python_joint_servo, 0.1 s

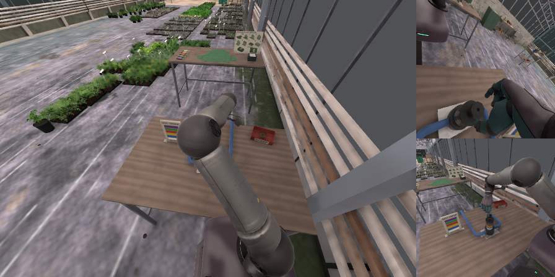R joints -50 48 -59 85 -118 -102 33, 465 193 223, 0 0 -100, -66 75 0, 36, tips 15 12 124, 15 82 126, 6 44 74, -10 40 66, -22 40 60. Torso joints 744. Base. Camera 21 162 777, 66 5 -75, 8 -100 0
arm.servo_j([-0.865, 0.835, -1.021, 1.478, -2.055, -1.784, 0.578])
arm.gripper.move(0.036)
arm.move_thumb(0.015, 0.012, 0.124)
arm.move_index(0.015, 0.082, 0.126)
arm.move_middle(0.006, 0.044, 0.074)
arm.move_ring(-0.010, 0.040, 0.066)
arm.move_little(-0.022, 0.040, 0.060)
torso.move(0.744)
base.move(0.000, 0.000, 0.000)

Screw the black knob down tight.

arm.servo_j([-0.849, 0.852, -0.993, 1.441, -2.093, -1.808, 0.519])
arm.move_index(0.015, 0.081, 0.126)
arm.move_middle(0.005, 0.044, 0.074)
arm.move_ring(-0.010, 0.039, 0.066)
arm.move_little(-0.021, 0.040, 0.060)
